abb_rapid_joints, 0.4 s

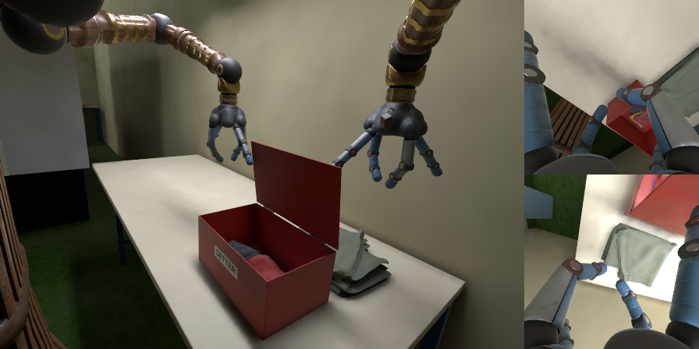R joints 60 106 -109 98 104 -70 -27, 690 -426 325, 1 0 -100, 51 86 0, 30, tips 0 -25 179, 146 0 158, 0 25 179, -145 0 158. L joints 33 104 -108 120 -87 68 80, 553 66 287, 0 0 -100, 100 -8 0, 30, tips 0 25 179, 146 0 158, 0 -24 179, -146 0 158. Torso joints 453. Base. Camera 55 -698 496, 63 72 -28, 76 -64 6
T_ROB_R: MoveAbsJ [60.3,106.2,-108.7,97.6,104.1,-69.6,-27.4], vmax, fine, tool0;
T_ROB_R: g_MoveTo 29.7;
T_ROB_R: Set_thumb [0.0,-24.7,179.1];
T_ROB_R: Set_index [146.1,0.2,157.5];
T_ROB_R: Set_middle [0.3,24.6,178.7];
T_ROB_R: Set_ring [-145.4,0.1,158.0];
T_ROB_L: MoveAbsJ [32.7,104.1,-107.9,120.3,-86.7,67.9,80.4], vmax, fine, tool0;
T_ROB_L: g_MoveTo 29.8;
T_ROB_L: Set_thumb [0.0,25.1,179.2];
T_ROB_L: Set_index [145.9,0.1,157.7];
T_ROB_L: Set_middle [-0.1,-24.4,179.4];
T_ROB_L: Set_ring [-146.1,0.0,157.5];
Set_torso [452.8];
Set_base [0.0,0.0,0.0];

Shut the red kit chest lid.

T_ROB_R: MoveAbsJ [62.5,106.4,-108.4,101.5,103.1,-69.0,-25.6], vmax, fine, tool0;
T_ROB_R: g_MoveTo 29.5;
T_ROB_R: Set_index [146.4,0.2,158.0];
T_ROB_R: Set_middle [0.3,24.9,178.9];
T_ROB_R: Set_ring [-145.7,0.1,157.7];
T_ROB_L: MoveAbsJ [33.0,103.8,-108.8,123.2,-88.5,67.1,83.2], vmax, fine, tool0;
T_ROB_L: Set_thumb [0.0,25.0,179.2];
T_ROB_L: Set_index [145.5,0.1,157.1];
T_ROB_L: Set_middle [-0.1,-24.5,179.4];
T_ROB_L: Set_ring [-147.0,-0.4,156.5];
